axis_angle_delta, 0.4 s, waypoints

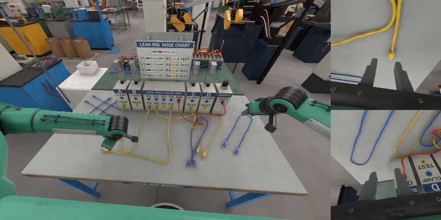R 579 -381 1015, 51 0 -86, 0 100 0, 35. L 434 311 893, 10 49 -87, -98 20 0, 34. Base. Camera 135 5 1461, 70 5 -71, 7 -100 0

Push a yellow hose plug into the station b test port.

right position: 0.0 0.0 0.0; rotation: -0.82 0.48 -0.32 0.1
left position: -0.9 1.9 -1.6; rotation: 0.15 0.18 0.97 3.0
base: 0.0 0.0 0.0
